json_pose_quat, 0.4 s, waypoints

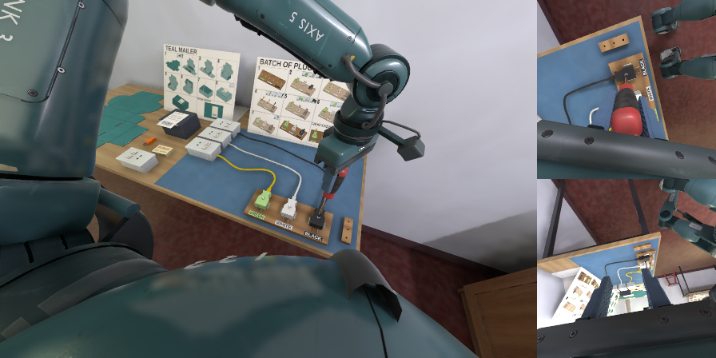R 456 -360 246, 1 66 -75, -100 0 -1, 44. L 387 -2 187, -1 -2 -100, -86 51 0, 32. Base. Head 23 49. Camera 101 30 483, 61 26 -75, 39 -92 0
{"right": {"position": [0.456, -0.360, 0.246], "rotation": [0.255, -0.662, 0.659, 0.248], "gripper": 0.044}, "left": {"position": [0.387, -0.002, 0.187], "rotation": [0.009, 0.496, -0.868, 0.007], "gripper": 0.032}, "base": [0.000, 0.000, 0.000], "head": [0.399, 0.849]}

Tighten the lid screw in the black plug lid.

{"right": {"position": [0.456, -0.359, 0.246]}, "left": {"position": [0.387, -0.001, 0.185], "rotation": [0.006, 0.078, -0.997, 0.003], "gripper": 0.000}, "head": [0.397, 0.849]}
